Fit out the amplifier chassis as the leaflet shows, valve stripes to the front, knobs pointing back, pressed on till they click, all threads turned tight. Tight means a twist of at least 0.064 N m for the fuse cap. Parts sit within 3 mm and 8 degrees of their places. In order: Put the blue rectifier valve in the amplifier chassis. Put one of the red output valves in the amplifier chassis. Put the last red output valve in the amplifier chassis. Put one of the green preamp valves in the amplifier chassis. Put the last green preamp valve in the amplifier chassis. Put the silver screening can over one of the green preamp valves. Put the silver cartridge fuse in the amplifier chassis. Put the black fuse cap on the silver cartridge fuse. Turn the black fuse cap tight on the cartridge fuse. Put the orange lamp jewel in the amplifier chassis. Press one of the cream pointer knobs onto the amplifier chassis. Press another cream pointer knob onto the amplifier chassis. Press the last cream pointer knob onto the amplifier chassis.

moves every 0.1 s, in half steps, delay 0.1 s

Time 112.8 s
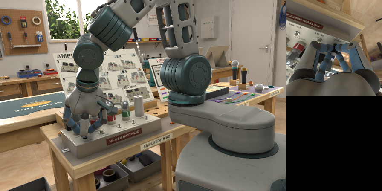C512 R451555403473589537404473495017t500483655i517500656m500519658r479500658e520453396

R499500503472598541500m498481490
R500500504470598542500m498481489r520500489
R500500504471596544500i485500493m498480489
R499502503473596543500t500506498m498480488r518500490
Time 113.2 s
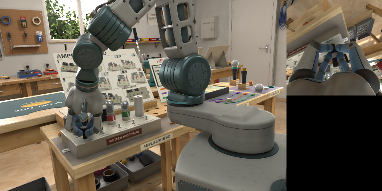C512 R451555403473589536437455564019t500483655i518500657m500521658r482500656e520453396

R499502503472598541500i484500492m498479488r517500491
R499502503472596541500m498479488
R499502503472596541500i483501491m498479489r515501493
R499502503472596541500i482501490m498479488r514501494
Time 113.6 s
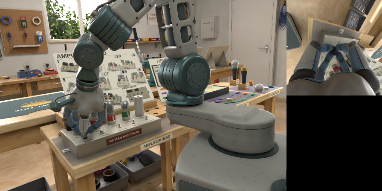C512 R451555403473589536509464593019t500482655i520500658m500520658r484500655e520452396

R499502503473598543500t500508497i481501490m498480489r513501494
R497502504473598543500i481501489m499481489r513501494
R497502504472596541500i480501489m499482490r512501495
R497502504477576534500
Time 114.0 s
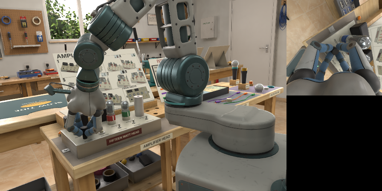C512 R452555403473589537575495566017t500481656i521500659m500517656r484500654e520452395

R497502504489538519500i479501489m499484492r512501495
Ri478501488r513501495
hold
hold
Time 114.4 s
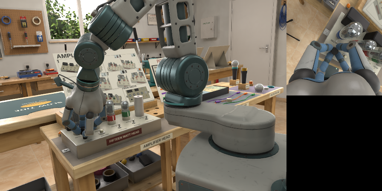C512 R452555403473589536589509544018t500480657i522500659m500517656r482500655e520452395

Rt500505498i489500495m500492497r507500498
Rt500499500i501500500m500499500r500500499
Rt500498500i502500500m500502500r498500500
Rt500496500i504500500m500504500r496500500
Rt500495500i506500499m500506500r494500501
Ri504500499m500507501r492500502
Rr492500502
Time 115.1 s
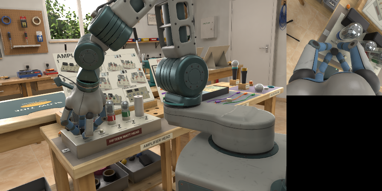C512 R451556403472589537589510545029t500475657i527500658m500523657r476500656e520452395

Rt500499500i500500499r496500501
R502500499506478490500r500500501
R502502499519442475500
R500502500527414464500i499500500
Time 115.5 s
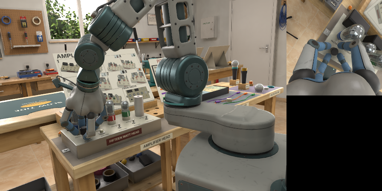C512 R451556403472589537579499561033t500474657i527500658m500526657r473500658e520452395

R500500500529404460500r501500500
R500500500529404460500
R500500500529404460500
R500500500531404459500
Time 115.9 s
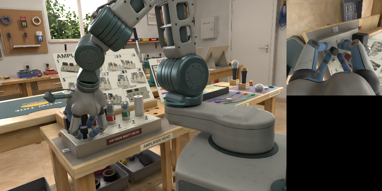C512 R451556403472589537516467593033t500474657i526500658m500526657r473500658e520452395

R501500502531404459500
R500500500529404460500
R500500500528404459500
R500500500529404460500
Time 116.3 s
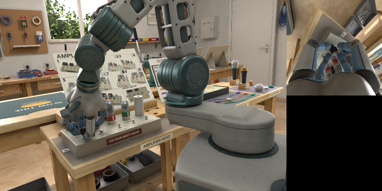C512 R451556403472589537443454568033t500474657i526500658m500526657r473500658e520452396

R500500500529404460500
R500500500531404459500
R500500500531404459500
R500500500531404459500
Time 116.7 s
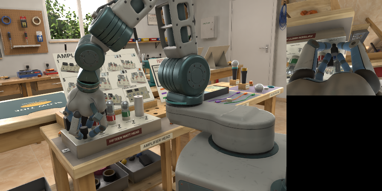C512 R451556403472589537405469502033t500474657i526500658m500526657r474500658e520453396

R500500500529404460500
R500500500529404460500
R500500500531404459500
R500500500531404459500
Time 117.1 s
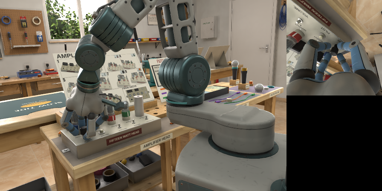C512 R451556403472589537425503435033t500474657i526500658m500526657r474500658e520453396

R500500500531404459500
R500500500529404460500
R500500500529404460500
R500500500531404459500
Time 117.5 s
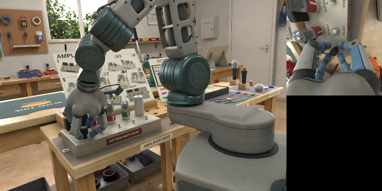C512 R451556403472589537490535407033t500474657i526500658m500526657r474500658e520453396

R500500500531404459500
R500498500529404460500
R500498500529404460500
R500500500531404459500
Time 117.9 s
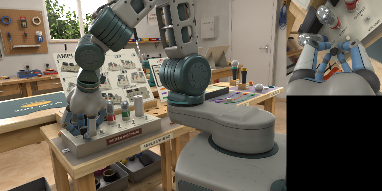C512 R451556403472589537562546436033t500474657i526500658m500526657r474500658e520453396

R500500500531404459500
R500500500522426468500
R500500500511464486500
R500500500503490496500
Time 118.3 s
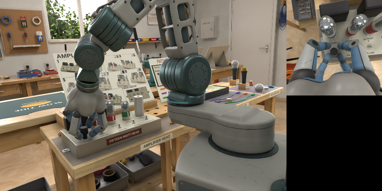C512 R451556403472589537592535483033t500474657i526500658m500526657r474500658e520453396

R500500500
hold
Rt500504500i495500500m500496500r506500500
hold
Rt500504500i495500500m500496500r506500500
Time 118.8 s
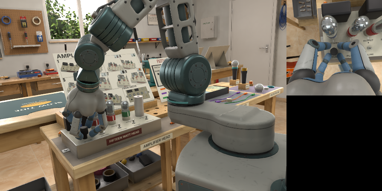C512 R451556403472589537592535484030t500476657i524500658m500525657r476500658e520453396

Rt500504500i495500500m500496500r506500500
Rt500504500i495500500m500496500r501500499
Rt500499500i499500500m500496500
Rt500502498i495500497m500496498r507500497
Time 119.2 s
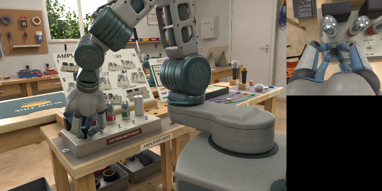C512 R451556403472589537592535484023t500479658i520500658m500521658r478500658e520453396

Rt500507496i489500494m500491495r514500494
Rt500509496i486500493m500488494r516500493
Ri487500494
R500498500494522510500r514500494
